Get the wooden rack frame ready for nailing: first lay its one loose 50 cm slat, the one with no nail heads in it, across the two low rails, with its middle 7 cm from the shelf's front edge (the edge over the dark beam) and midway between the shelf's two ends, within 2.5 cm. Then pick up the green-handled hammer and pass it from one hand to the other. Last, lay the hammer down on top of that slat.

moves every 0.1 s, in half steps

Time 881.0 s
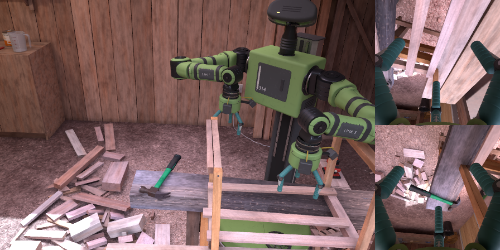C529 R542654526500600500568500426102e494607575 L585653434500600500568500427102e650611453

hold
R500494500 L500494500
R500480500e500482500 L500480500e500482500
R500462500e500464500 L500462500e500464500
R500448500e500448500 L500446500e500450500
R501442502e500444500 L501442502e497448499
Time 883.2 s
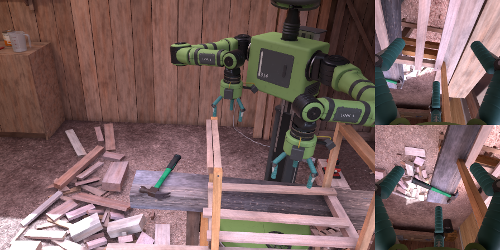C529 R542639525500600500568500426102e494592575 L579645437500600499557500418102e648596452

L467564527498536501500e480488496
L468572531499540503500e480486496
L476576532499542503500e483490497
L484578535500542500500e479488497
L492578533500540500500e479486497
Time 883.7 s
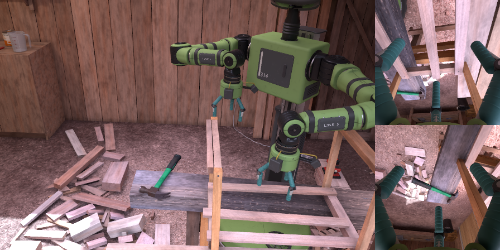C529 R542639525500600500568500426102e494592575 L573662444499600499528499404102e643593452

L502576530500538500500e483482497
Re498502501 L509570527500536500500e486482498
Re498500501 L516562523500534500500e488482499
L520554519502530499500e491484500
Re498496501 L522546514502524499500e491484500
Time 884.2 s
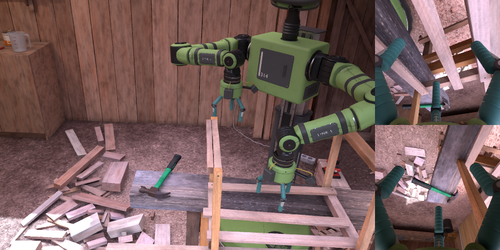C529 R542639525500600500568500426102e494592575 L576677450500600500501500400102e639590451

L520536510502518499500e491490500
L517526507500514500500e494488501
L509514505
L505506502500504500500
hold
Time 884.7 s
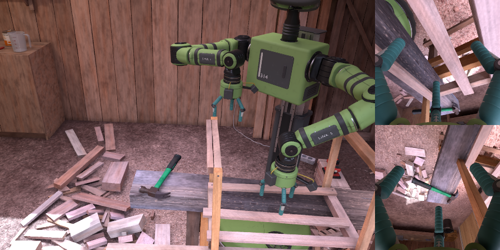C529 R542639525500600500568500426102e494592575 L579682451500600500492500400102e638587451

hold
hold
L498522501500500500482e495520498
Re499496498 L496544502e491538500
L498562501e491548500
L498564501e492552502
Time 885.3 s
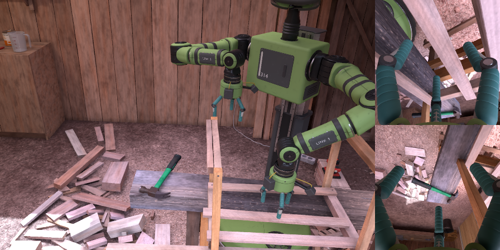C529 R542639525500600500568500427102e494591575 L579688452500600500492500400084e637593451

R500500500 L500556500
L500546500
L498526501
L500512500
hold
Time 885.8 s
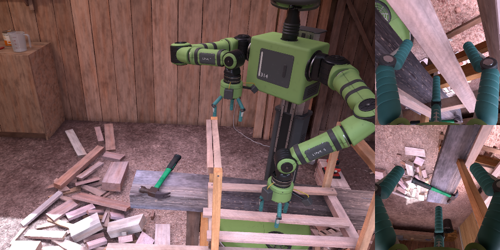C529 R542639525500600500568500426102e494591575 L578697452500600500492500400084e635599452

hold
L500500500500500500460
L500500500500500500460
L500500500500500500460
L500500500500500500460
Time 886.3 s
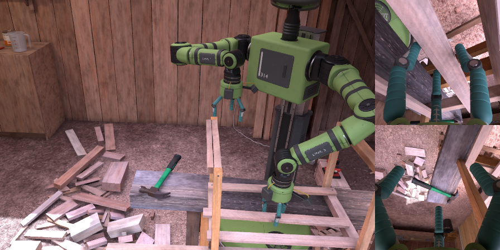C529 R542639525500600500568500426102e494591575 L578697451500600500492500400055e635599452

L500500500500500500460
L500500500500500500490
L500500500500500500490
L500500500500500500490
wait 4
L500472504
L502448513
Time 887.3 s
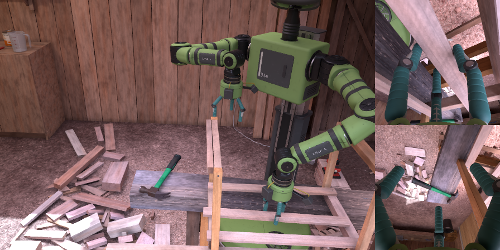C529 R542639525500600500568500426102e494591575 L579695452500600500492500400054e636599452

L508444543500498500500
L516464579500496500500
L521484603500496500500
L522496605500496500500e498502501
L518516582e487506500
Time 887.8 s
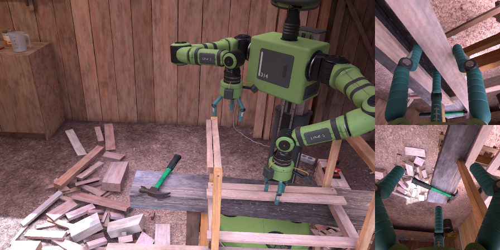C529 R542639525500600500568500426102e494591575 L582689470500600499495499400054e640596451

L511530555502498499500e480516501
L504526527
hold
hold
L500500500
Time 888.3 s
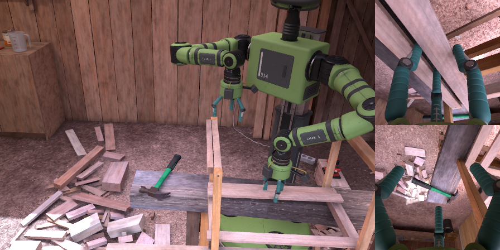C529 R542639525500600500568500426102e494592575 L583693475500600500496500400054e637598451

hold
hold
L500508500
L500518500
L500524500
L502522499
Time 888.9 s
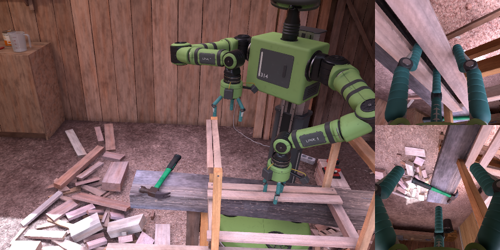C529 R542639525500600500568500426102e494591575 L583695475500600500496500400054e636599452

L500514500
L500508500500500500510
hold
hold
hold
hold
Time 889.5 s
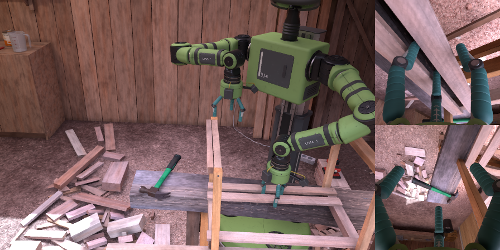C529 R542639525500600500568500426102e494591575 L583698475500600500496500400064e636600452

hold
R476514505500506500491 L500476500
R447530510500510500477 L500448500
R418546515498516501500 L500420500
R404554518497518499487 L499406503500500500503
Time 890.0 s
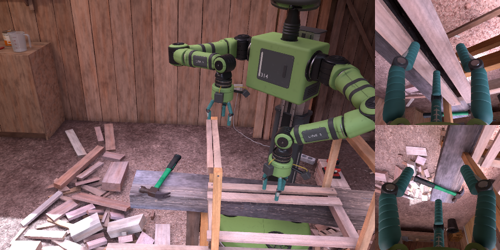C529 R532645527500600500563500422076e491594582 L583688475500600500496500400064e639597451

R396560511498520501500 L500400500e528450498
R396564502498518501500 L500400500499500498504
R396566488498516501500 L500416500
R398566478498514501500 L500438500
R399566471498514501500 L500464500502500499500
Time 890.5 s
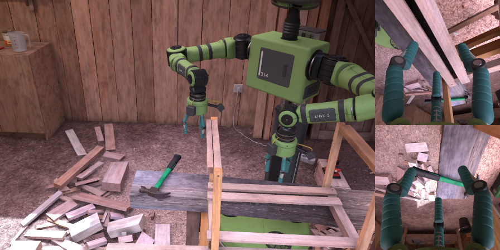C529 R509659526501600499552499414072e489601594 L583668475500600499496499400068e644587452

R400564464496514502497
R406564457496518502500
R409562446496522502500
R417562434496528502500
R421560425496534502500
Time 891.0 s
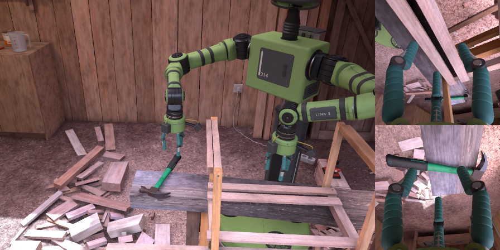C529 R488674515500600497536497407069e492607587 L583667475500600500496500400068e645587452

R431562422496536502500
R440564427495534503500
R461564448496524502500
R481558471
R497538488
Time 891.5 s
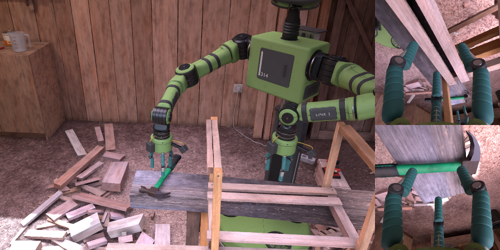C529 R477688503499600496518496402069e501614570 L583668475500600500496500400068e645587452

hold
hold
R501500497
hold
hold
R499520498
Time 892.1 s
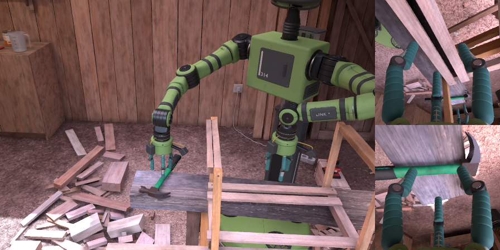C529 R477690503499600495518496402069e502615569 L583667475500600500496500400068e645587452

R497542499
R496560497
R497564495
R498556496
R499546498
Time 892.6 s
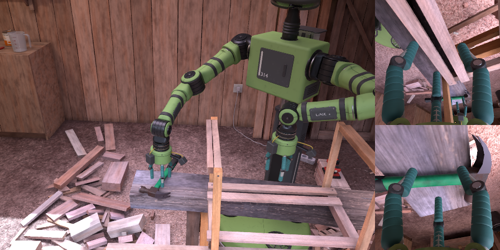C529 R477701502499600496518496402069e508621563 L583667475500600500496500400068e645587452

R499526498499498503500
hold
hold
hold
hold
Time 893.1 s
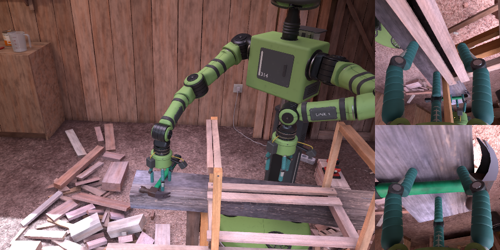C529 R477705502498600495519496402069e511622561 L583667475500600500496500400068e645587452

R498500501500502500460
R500500500500502500460
R500500500500500500460
R500500500500500500460
R498502501500500500465
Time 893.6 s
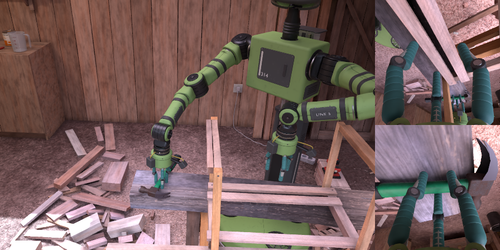C529 R477704502499600495518495402035e510622561 L583667475500600500496500400068e645587452

hold
hold
hold
R498472501
R499440503e453472541
R504402498494498496500e435454558
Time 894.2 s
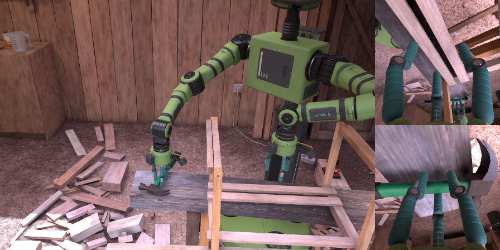C529 R476699502498600496518496402035e507620564 L583668475500600500496500400068e645587452

R513382500488498490500
R523374498480496483500
R530372492474496475500
R535376490469494468500
R537376489468494467500
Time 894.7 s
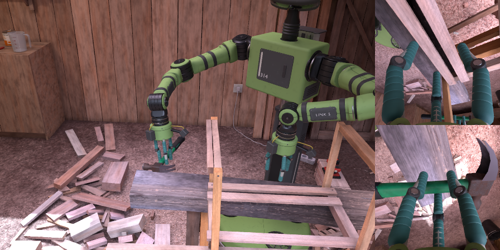C529 R482673502516596479518476405035e495612579 L583667475500600500496500400068e645587452

R537376489468494467500
R539376488468496467500e483478542 L499496503
R537376489466496467500e484480537 L489476505503504510500
R537376489466494467500e488482535 L477450511505510520500
R539380492466494467500 L465424515508514530500
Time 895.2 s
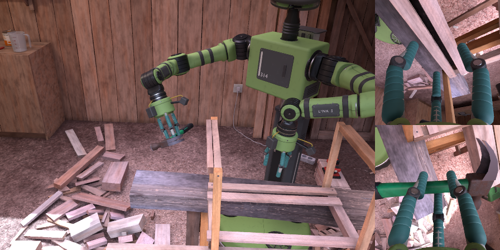C529 R490646500540581458512450414035e491607588 L580662476493600502492502400068e647586452

R541384493466494467500 L459410520509516536500
R543392497468494467500 L452402521509518538500e541478511
R541400498468494467500 L451400524510520539500
R545410500468494467500 L451400522512520539500
R546416502468496467500 L453400523512518539500
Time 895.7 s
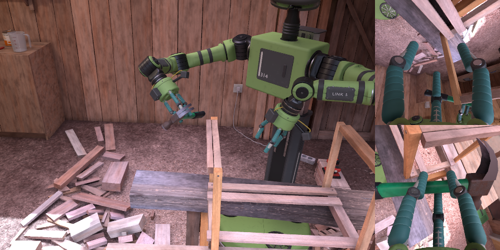C529 R500624499561555443499429430035e491609594 L570640481465593514476505403068e656582455

R552424506468494467500 L455398522512518539500
R553430508468494467500 L458396523510518539500
R554436509469494468500 L460396522510518539500
R554438509469496468500e510536524 L460396524512520539500e514490506
R556440510466496467500e512538525 L460396524512520539500
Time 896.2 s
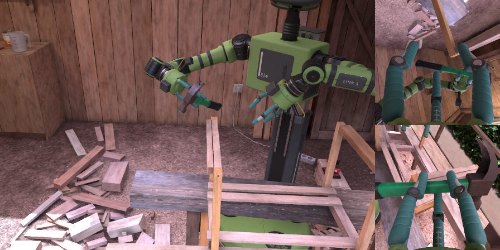C529 R512609500573523436481416449035e492616599 L560616486442577528461504408068e661580456

R556442510468494467500 L463394525512520539500
R554442511468494467500 L465394524510518539500
R554442511469494468500 L467394523510518539500
R554442511468494467500 L467394523512518539500
R554442511466494467500e536564487 L468396522512518539500
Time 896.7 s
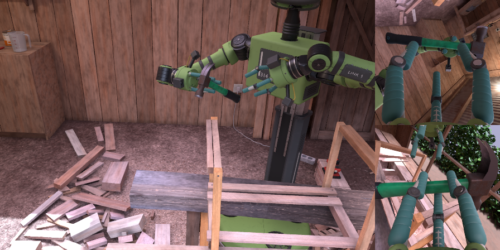C529 R523597502577491437463413467035e497627602 L553594491428556542449498414068e661579456

R554442511468494467500e547572477 L472412520510516533500
R553444512469494468500e556574468 L478434515508512525500
R546450511473494473500e557566466 L488460508505506515500
R536462509480496481500e546548471
R521476506488498488500
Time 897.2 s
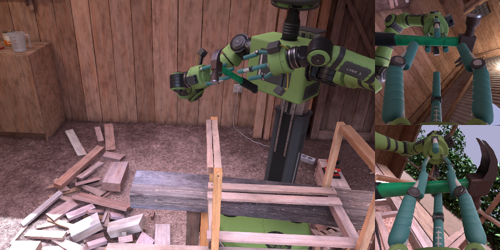C529 R534585505573459446443419485035e508641596 L548580494424540550442493419068e658579455

hold
hold
hold
hold
R502498499498500501500
hold
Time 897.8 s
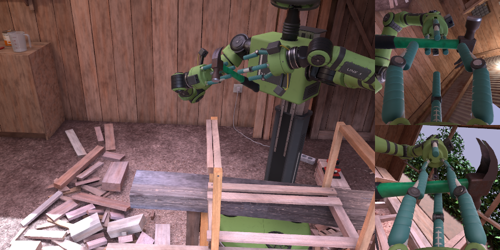C529 R535585505573457446442419486035e509643595 L548580494424540550443493418068e658579455

L493504508
L474514519
L457522530
L448528534e449484491
L450526534502500499500e452484492
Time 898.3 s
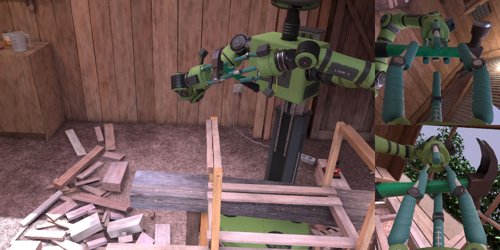C529 R535585505573457446442419486035e509643595 L542584498424540551442493419068e652577454

L460522528e458486496
L474514519
hold
R503496501 L495500504
L500500500
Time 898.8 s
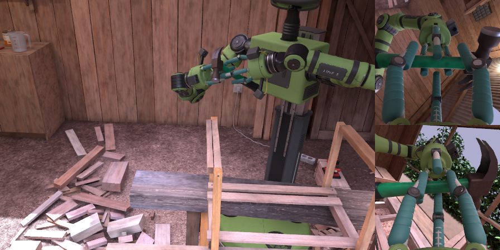C529 R535585505573457446442419486035e509643595 L536587502424540551442494419068e645575453

hold
hold
L501500502500500500460
L501500502500500500460
L501500502500500500460
L503498501498500501460
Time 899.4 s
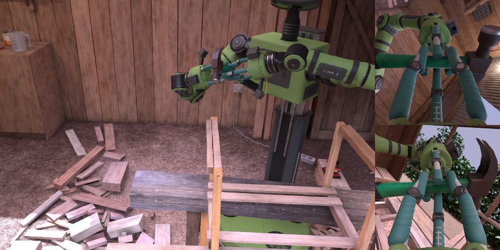C529 R535585505573458446442420485035e509643595 L536587502424540551442494419035e645575453

L502500499500500500465
hold
hold
hold
R501498502498500501535
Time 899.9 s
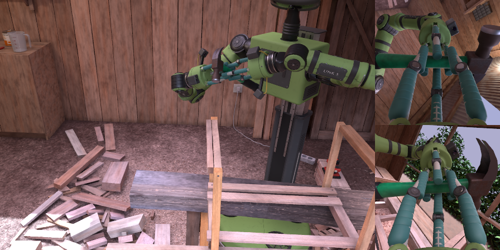C529 R535585505573458446442420485035e509643595 L536587502424540551442493419035e645576453

hold
hold
hold
hold
hold
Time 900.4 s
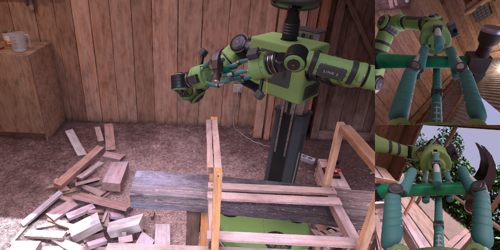C529 R535585505573457446443419486070e509643595 L536587502424540551442494419035e645576453

R489508510
R468520527
R441534544e512516530 L511512499496502497500
R423544557 L527538496488506490500
R416550565e516518532 L548568488480510481500
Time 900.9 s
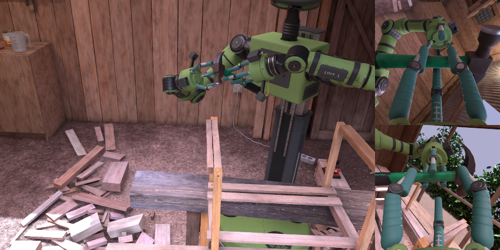C529 R524591513573457446443419486070e510645600 L538591501427546551440493420035e646576453

R416554570e513514531 L563590483475512477500
R418556573e509510531 L573604480472512474500
R415556577e508508525 L574608479469514473500
R422552574e503502519 L572610478468514471500
R435542563 L564610476469514468500
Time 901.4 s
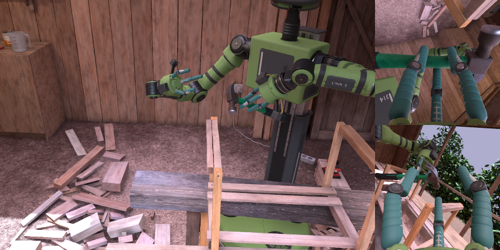C529 R505603530573457446443419486070e513647606 L554616497444571544430489429035e653579454

R458530543 L557612470469514468500
R479516521 L550612465470514470500
L542612459468514471500e479508494
L534614456468514471500e471504492
L528614453468514471500e458504492
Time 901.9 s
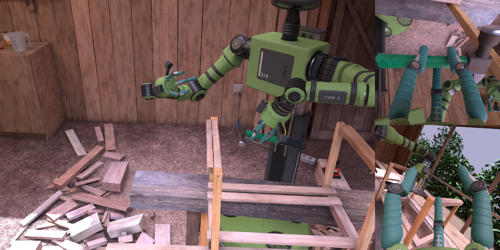C529 R501606533573457446443419486070e512646608 L564643488468590529420491440035e650582453

L520616450470514470500
L515616448468514471500
L512616447469514473500
L512614447470514475500
L511612450472512474500e428530499
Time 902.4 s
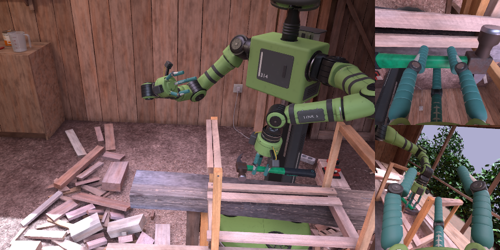C529 R501606533573458446443419486070e512647608 L567670476493599508413498451035e635587451

L508602463477510480500e434530501
L505586478486506489500e451528504
Re500500500 L503558492e477524502
R501500502 L502528499
hold
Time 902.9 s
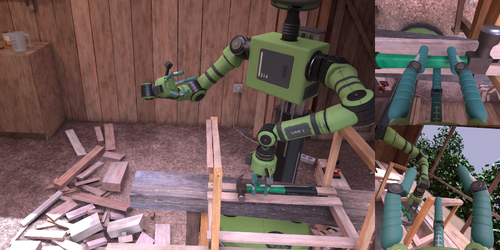C529 R501606533573458446443419486070e512647608 L568686472500600500411500454035e625593452

hold
hold
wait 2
L501492502
hold
hold
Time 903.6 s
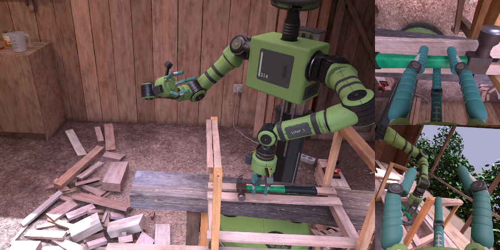C529 R501606533573458446443419486070e512647608 L568686472500600500411500454035e625593452

hold
L500510500
L500522500
L501532502
L500528500
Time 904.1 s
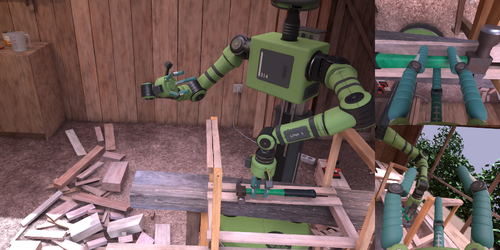C529 R501606533573458446443419486070e512647608 L568690472500600500411500454035e624595452

L500522500
L500514500
hold
L500500500501500502531
hold
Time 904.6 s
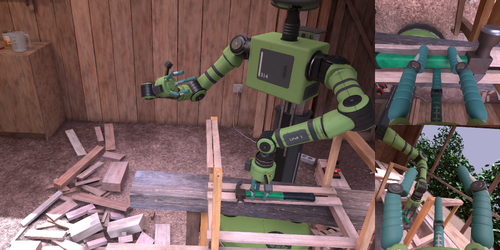C529 R501606534573458446443419486070e512647608 L568693472499600500411499454042e624597452

hold
hold
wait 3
L501502502
L500504500
hold
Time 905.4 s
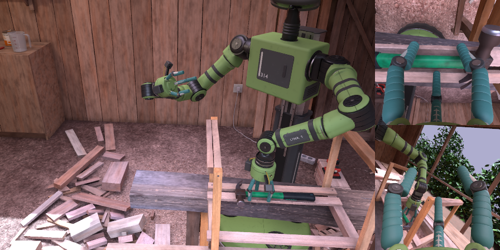C529 R501606534573457446443419486070e512647608 L568693472499600500411500454066e624597452

L500504500
hold
hold
hold
L500472500
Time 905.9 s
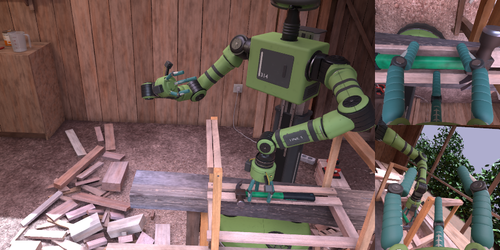C529 R501606534573457446443419486070e512647608 L568693472499600500411500454066e624598452

L500444500
L499412498
L503398501e523442498
L500390500
L500392500
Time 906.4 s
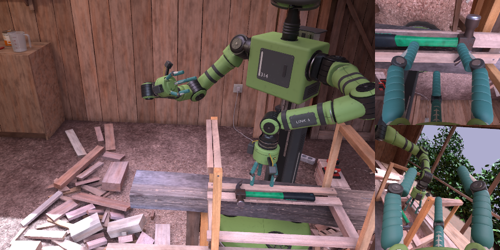C529 R501606534573457447443419486070e512646608 L568672472499600500411499454066e629588452

L501410502
L501432502
L502462499
hold
hold
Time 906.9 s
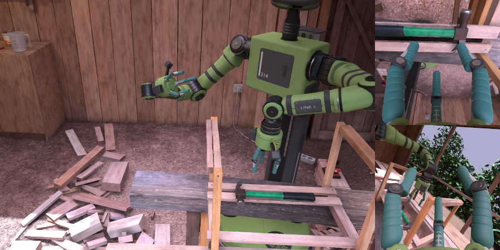C529 R501606534573457446443419486070e512646608 L569661472499600500411499454066e632581452

hold
hold
hold
hold
hold
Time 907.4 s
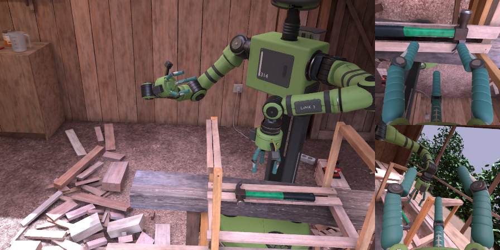C529 R501606534573457446443419486070e512646608 L568661472499600500411500454066e632581452

hold
hold
hold
hold
hold
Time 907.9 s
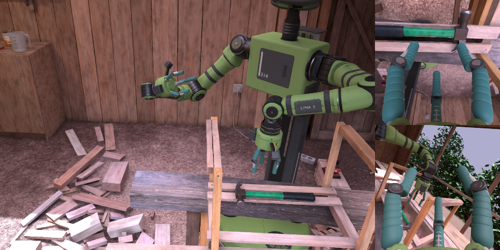C529 R501606534573457446443419486070e512646608 L568661472499600500411500454066e632581452

done
